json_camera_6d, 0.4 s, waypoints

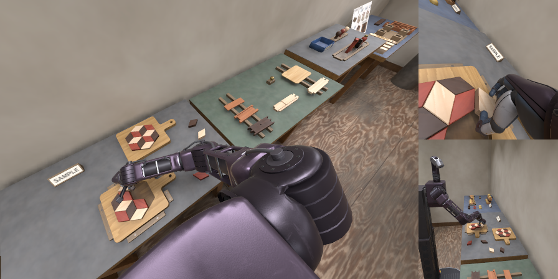R -363 205 655, -4 62 79, -93 -31 20, 21, tips 14 16 91, 14 62 92, 5 38 52, -8 35 47, -18 35 43. Base. Head -40 57. Camera 704, 0 -54 -84
{"arm": {"position": [-0.363, 0.205, 0.655], "rotation": [-0.371, 0.722, -0.585, -0.928, -0.314, 0.200], "gripper": 0.021, "thumb": [0.014, 0.016, 0.091], "index": [0.014, 0.062, 0.092], "middle": [0.005, 0.038, 0.052], "ring": [-0.008, 0.035, 0.047], "little": [-0.018, 0.035, 0.043]}, "base": [0.000, 0.000, 0.000], "head": [-0.698, 1.002]}

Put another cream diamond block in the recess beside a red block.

{"arm": {"position": [-0.367, 0.212, 0.658], "rotation": [-0.370, 0.722, -0.585, -0.928, -0.315, 0.199], "gripper": 0.006, "thumb": [0.014, 0.024, 0.089], "index": [0.015, 0.054, 0.090], "middle": [0.005, 0.038, 0.052], "ring": [-0.008, 0.035, 0.047], "little": [-0.018, 0.035, 0.043]}, "base": [0.000, 0.000, 0.000], "head": [-0.697, 1.001]}
